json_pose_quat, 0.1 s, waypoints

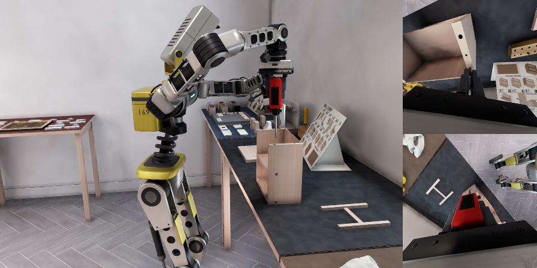R 443 -139 1240, 1 0 -100, -97 23 -1, 42. L 460 154 1072, 29 -7 -96, 23 97 0, 6. Base. Camera 420 -1414 1432, -19 95 -25, 98 18 -3
{"right": {"position": [0.443, -0.139, 1.240], "rotation": [0.003, -0.620, 0.785, -0.005], "gripper": 0.042}, "left": {"position": [0.460, 0.154, 1.072], "rotation": [0.148, 0.115, 0.982, -0.019], "gripper": 0.006}, "base": [0.000, 0.000, 0.000]}

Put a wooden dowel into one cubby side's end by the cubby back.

{"right": {"position": [0.443, -0.139, 1.241], "gripper": 0.032}, "left": {"position": [0.460, 0.154, 1.066], "rotation": [0.145, 0.113, 0.983, -0.020], "gripper": 0.000}}
